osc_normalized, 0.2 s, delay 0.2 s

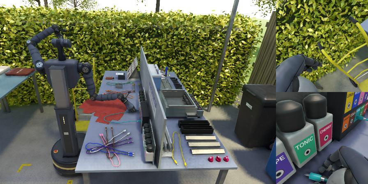R -57 -741 15, 28 -55 -79, -91 -42 -2, 12, tips 15 29 124, 15 67 126, 6 44 74, -9 40 66, -21 39 59. L 530 143 589, 0 0 -100, -100 0 0, 96, tips 15 12 123, 21 -106 124, 4 -106 125, -13 -107 122, -28 -104 102. Base. Camera -1732 -629 1081, 89 -7 -45, -6 -100 4

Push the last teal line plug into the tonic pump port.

[-0.002, -0.001, -0.002, 0.000, 0.000, 0.000, 0.86, -0.001, 0.021, 0.000, 0.001, -0.020, 0.001, 0.000, 0.000, 0.000, 0.000, 0.000, 0.000, 0.000, 0.000, 0.000, 0.000, 0.000, 0.000, 0.000, 0.000, 0.000, -1.00, 0.000, 0.000, 0.000, 0.000, 0.000, 0.000, 0.000, 0.000, 0.000, 0.000, 0.000, 0.000, 0.000, 0.000, 0.000, 0.000, 0.000, 0.000]
